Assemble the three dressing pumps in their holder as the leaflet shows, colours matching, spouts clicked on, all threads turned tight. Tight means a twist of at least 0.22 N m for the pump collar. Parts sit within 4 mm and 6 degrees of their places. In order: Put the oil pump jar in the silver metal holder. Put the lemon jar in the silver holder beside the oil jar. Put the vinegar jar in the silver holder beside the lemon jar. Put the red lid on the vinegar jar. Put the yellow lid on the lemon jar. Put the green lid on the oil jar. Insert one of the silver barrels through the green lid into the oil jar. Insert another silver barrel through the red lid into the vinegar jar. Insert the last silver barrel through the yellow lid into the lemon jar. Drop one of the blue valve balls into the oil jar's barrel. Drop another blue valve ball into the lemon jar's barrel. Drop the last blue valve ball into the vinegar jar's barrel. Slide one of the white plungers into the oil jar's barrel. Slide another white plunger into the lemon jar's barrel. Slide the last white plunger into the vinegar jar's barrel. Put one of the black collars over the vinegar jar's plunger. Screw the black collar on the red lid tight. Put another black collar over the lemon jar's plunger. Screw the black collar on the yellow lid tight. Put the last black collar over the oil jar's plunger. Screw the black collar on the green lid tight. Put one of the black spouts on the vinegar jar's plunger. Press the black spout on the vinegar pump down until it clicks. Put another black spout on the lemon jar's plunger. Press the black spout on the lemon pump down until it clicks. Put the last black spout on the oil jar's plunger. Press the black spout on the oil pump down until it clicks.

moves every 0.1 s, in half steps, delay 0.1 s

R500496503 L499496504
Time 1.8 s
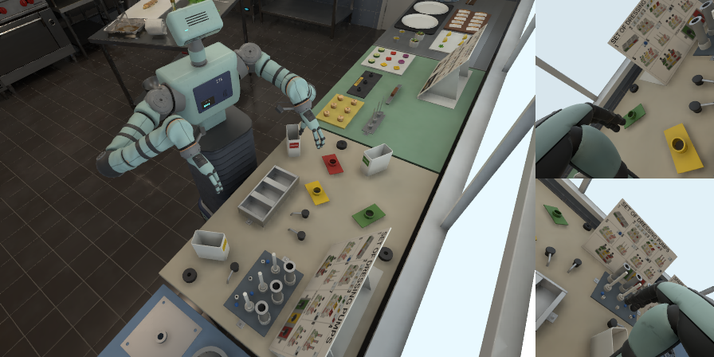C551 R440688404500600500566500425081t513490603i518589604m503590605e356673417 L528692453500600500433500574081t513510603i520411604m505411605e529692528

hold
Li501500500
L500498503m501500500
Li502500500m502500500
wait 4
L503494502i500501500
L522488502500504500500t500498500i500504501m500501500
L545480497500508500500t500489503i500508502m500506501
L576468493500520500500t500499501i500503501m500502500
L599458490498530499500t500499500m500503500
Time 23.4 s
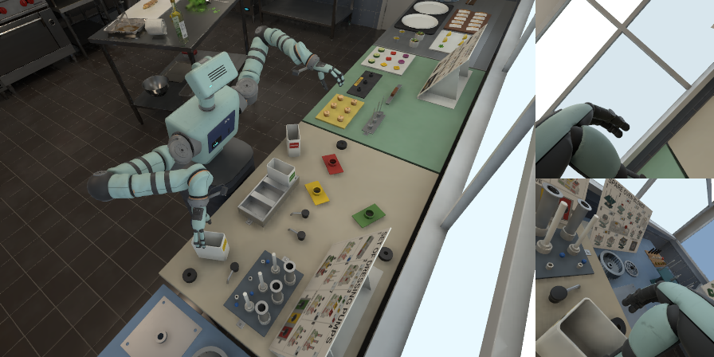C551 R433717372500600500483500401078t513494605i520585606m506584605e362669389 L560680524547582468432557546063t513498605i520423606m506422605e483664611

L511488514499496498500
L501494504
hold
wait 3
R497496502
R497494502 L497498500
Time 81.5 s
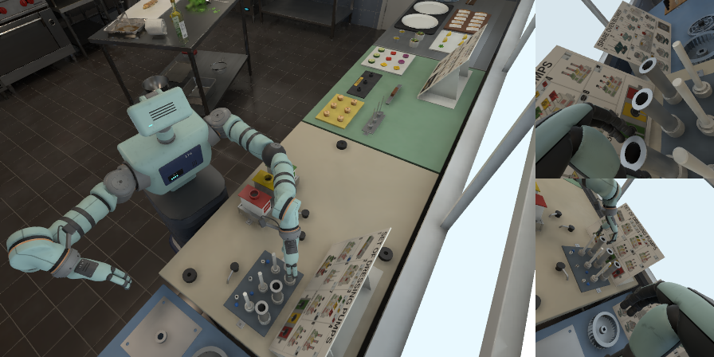C551 R390679318500600500598500478064t513501605i520577605m505577605e322687344 L503722343500600500483500599046t512490605i520432605m505432606e493693438

L499500504t500495500i500505500m500505500
Lt500495500i500505500m500506500
L499498504t500496500i500505500m500506500
Lt500501500i500506500m500506500
Lt500498499i500501499m500502499
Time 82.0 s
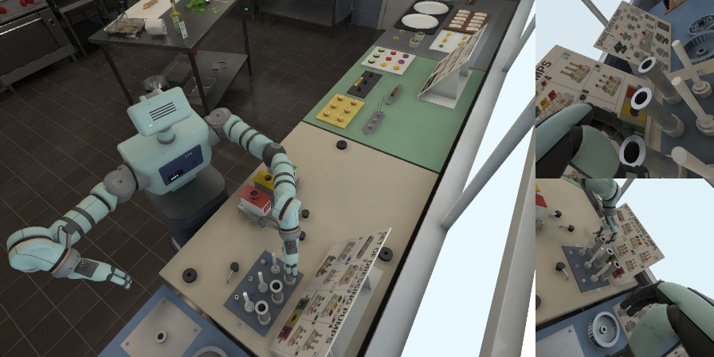C551 R390679318500600500598500478064t513501605i520577605m505577605e322687344 L503722343500600500483500599034t513485605i520439606m506439606e493694438

Lt501491498i500502499m500502498
Lt501484497i499503499m500504498
L499494504i499506499m500506498
L499474504t501487498i499507499
L501448506498500499500i499508499m500507499
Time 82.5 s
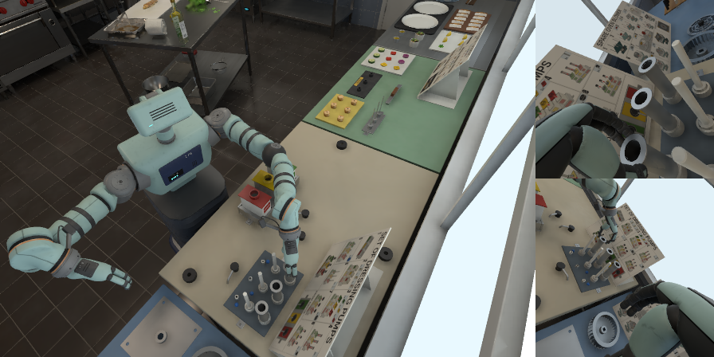C551 R390679318500600500598500478064t513501605i520577605m505577605e322687344 L503722343500600500483500599031t513483604i520439605m506440605e493694438

L499420514
L497400526497500500500
L498400547496500499500
L498410570494502498500e540462555
L497422590493502499500e551472571
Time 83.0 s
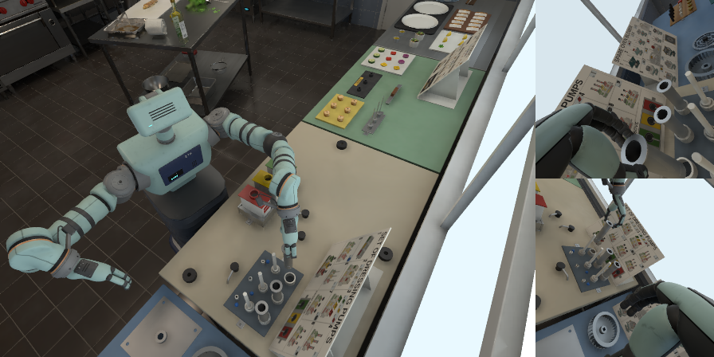C551 R390679318500600500598500478064t513501605i520577605m505577605e322687344 L503699350501600497484503599030t513483604i520439606m506441606e494684441

L497436600494500501500
L497448607494500501500
L496456612496502499500
L496464614496502499500
L496472614494502501500
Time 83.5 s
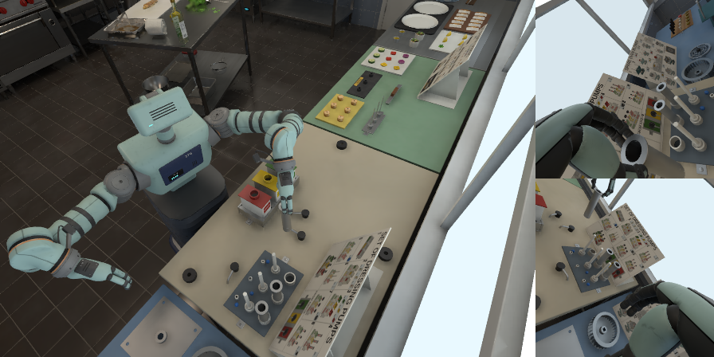C551 R390679318500600500598500478064t513501605i520577605m505577605e322687344 L501683381503599489485511598030t513483604i520440606m506441605e510678472

L496476617494502501500
L497482620494502501500
L497488620494502501500
L496490617494502501500
L496494617494502501500
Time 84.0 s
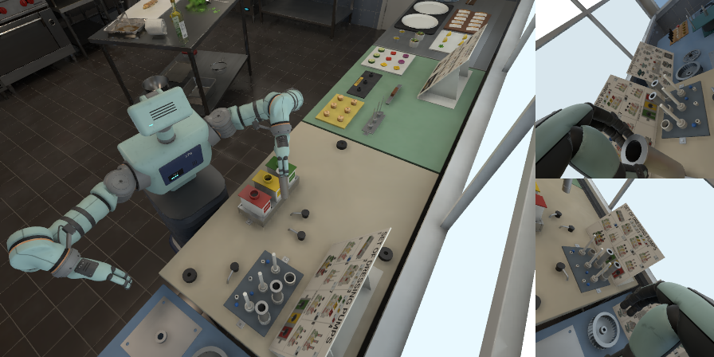C551 R390679318500600500598500478064t513501605i520577605m505577605e322687344 L501679413505598481486519597030t513483604i520440606m506441605e511677505

L495496619493502502500
L494498620494502501500
L493500617497502500500e360428650
L494504610497500500500e350440618
L496510602494500501500e380486586
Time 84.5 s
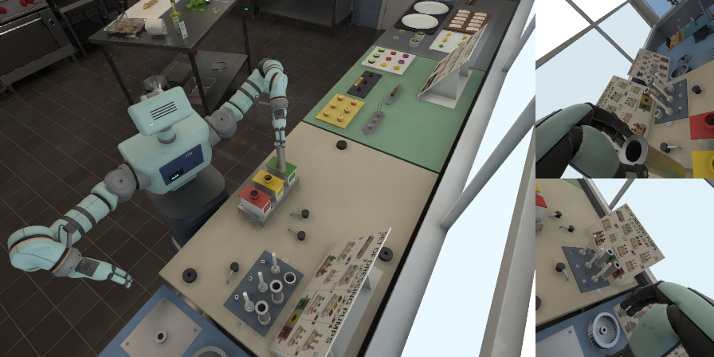C551 R390679318500600500598500478064t513501605i520577605m505577605e322687344 L499680441505597476488525596030t513483604i520440606m506441605e489667540

L498522580e427522560
L500532558e463536540
L501534537e484532523
L501528518502500501500e497522510
L498514506e503512502
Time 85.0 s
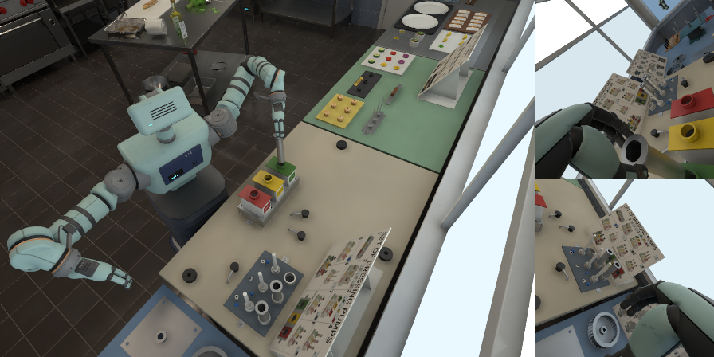C551 R390679318500600500598500478064t513501605i520577605m505577605e323687344 L499688458505596473488527596030t513483604i520440606m506441605e469672557

hold
L499498502
hold
hold
L500500503500500503500
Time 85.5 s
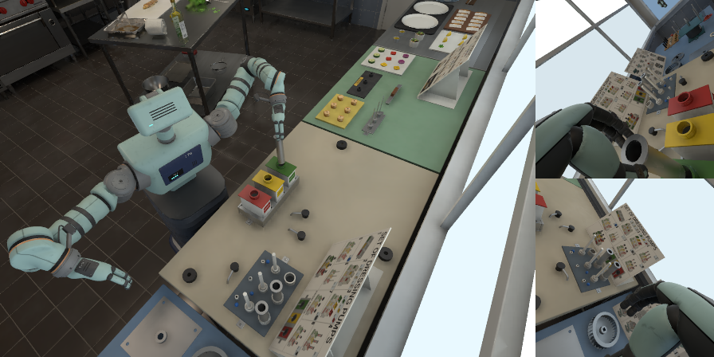C551 R390679318500600500598500478064t513501605i520577605m505577605e323687344 L499689458505596474488526596030t513483604i520440606m506441605e469673557

L503504502501500506500e514506496
L502506501e514510498
L499504502e508508499
L499502504
L499502504
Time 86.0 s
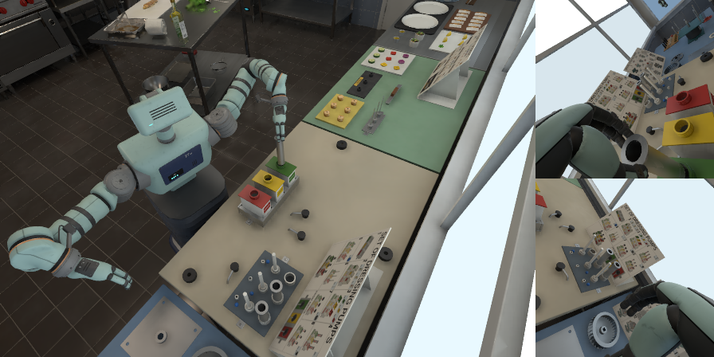C551 R390679318500600500598500478064t513501605i520577605m505577605e323687344 L500691458502597474487526596030t513483604i520440606m506441605e470674557

L497500500504500501500
L498500496509500502500
L500500490512500502500
L501498486514500501500
L501500486514500501500
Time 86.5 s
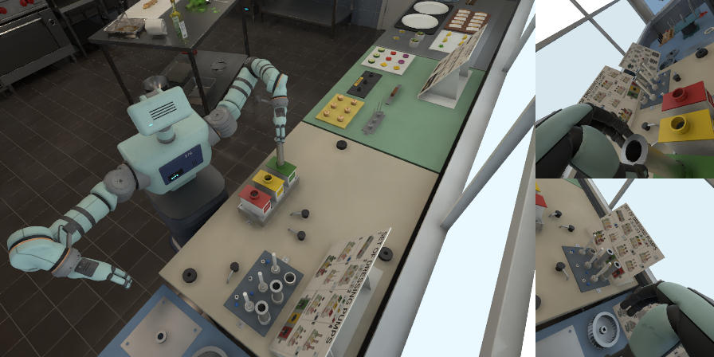C551 R390679318500600500598500478064t513501605i520577605m505577605e323687344 L500692457501598482487518597030t513483604i520440606m506441605e473673555

L501502486514500501500
L500502484514500501500
L500502484512500502500
L500504490510500500500
L501504493507500501500
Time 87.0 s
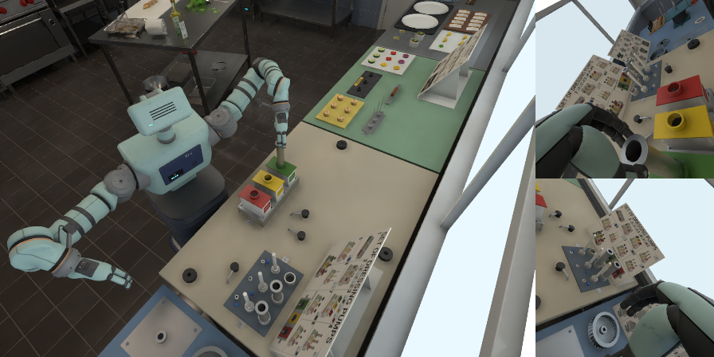C551 R390679318500600500598500478064t513501605i520577605m505577605e322687344 L500693452499600496487504599030t513483604i520440606m506441605e484670546

L498502496503500500500
hold
hold
hold
hold
hold
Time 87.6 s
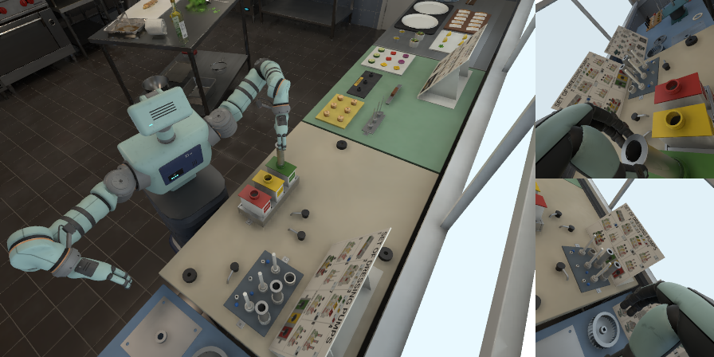C551 R390679318500600500598500478064t513501605i520577605m505577605e322687344 L500694451499600497487503599030t513483604i520440606m506441605e485670545

hold
L497496500
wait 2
L499498502
hold
L499508502
L499526502502500501500
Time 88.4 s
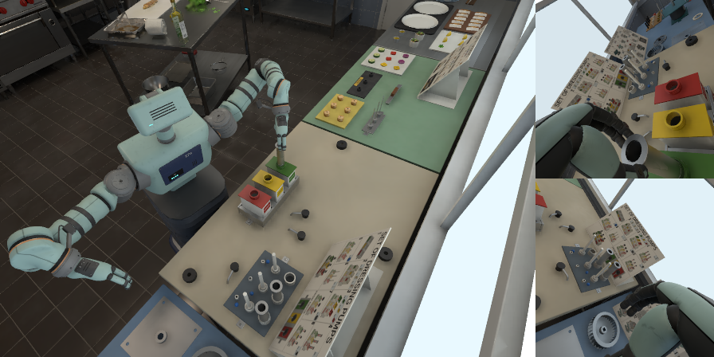C551 R390679318500600500598500478064t513501605i520577605m505577605e322687344 L500695451499600497487503599030t513483604i520440606m506441605e485670545

L499548502
L499568502
L498576503
L498572503
L498558503
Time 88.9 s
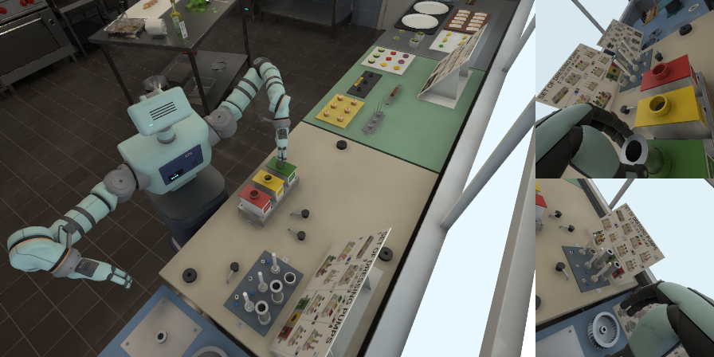C551 R390679318500600500598500478064t513501605i520577605m505577605e322687344 L500714451499600498487502599030t513483604i520440606m506441605e483669547

L498538503501500498500
L498518503
L499510504m499503499
hold
hold
